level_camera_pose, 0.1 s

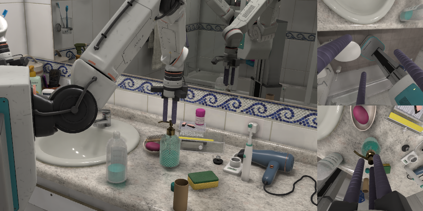R 63 499 1295, -1 100 0, 52 0 86, 27. L -487 413 1228, 27 95 -15, 92 -30 -26, 116. Camera 1551, 1 33 95, 100 -4 0
R516625574499600500552500586027 L378603557527595485592470474116

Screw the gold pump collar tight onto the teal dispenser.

R516629574499600500555501583019
